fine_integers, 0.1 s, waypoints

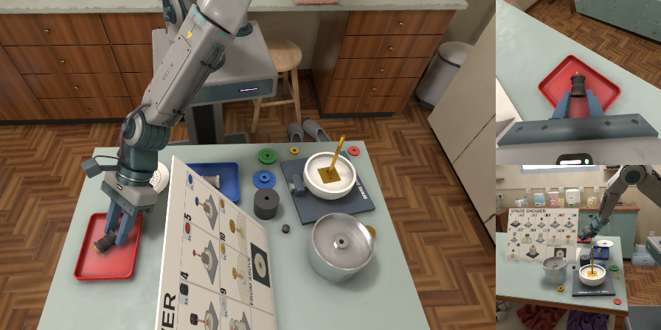R 562 -223 22, 50 -45 -74, -77 -62 -15, 31. Base. Camera 892 -24 627, -59 13 -80, 20 98 1
56203,-22258,2242,24595,-12684,10388,3061,0,0,0

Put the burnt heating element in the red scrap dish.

56168,-22215,2326,24612,-12653,10282,4861,1,1,-2
